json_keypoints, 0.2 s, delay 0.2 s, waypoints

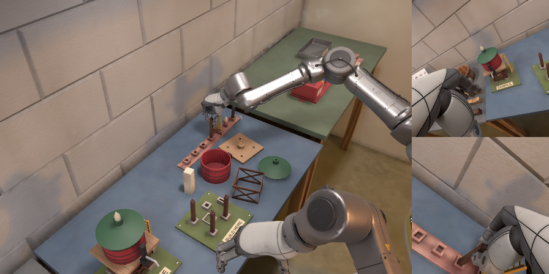R 813 -415 106, 0 0 -100, 93 -36 0, 0, tips 17 39 133, 18 60 134, 7 47 72, -11 44 64. L 556 301 330, 0 0 -100, -100 0 0, 104, tips 9 10 133, 25 -112 135, 6 -113 135, -11 -113 131. Base. Camera 558 683 969, 19 -74 -64, -97 -24 -1
{"right": {"points": [813.3, -415.3, 226.2, 803.8, -411.5, 106.2, 822.4, -418.7, 106.2], "thumb": [16.8, 39.1, 133.0], "index": [17.8, 59.9, 133.8], "middle": [6.7, 47.4, 72.5], "ring": [-10.7, 44.4, 63.9]}, "left": {"points": [556.6, 300.8, 450.3, 494.5, 300.9, 330.4, 618.2, 301.1, 330.1], "thumb": [8.8, 9.9, 133.1], "index": [24.9, -112.4, 134.9], "middle": [6.5, -112.6, 135.3], "ring": [-11.3, -113.2, 131.3]}, "base": [0.0, 0.0, 0.000]}

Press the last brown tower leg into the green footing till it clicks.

{"right": {"points": [810.8, -405.5, 296.2, 801.4, -401.8, 176.2, 820.0, -409.0, 176.2], "thumb": [20.9, 71.9, 116.8], "index": [24.2, 28.6, 116.3], "middle": [6.7, 47.4, 69.5], "ring": [-10.7, 45.4, 60.9]}, "left": {"points": [556.1, 301.3, 450.4, 494.1, 301.4, 330.5, 617.8, 301.6, 330.3]}, "base": [-0.4, -0.1, 0.000]}
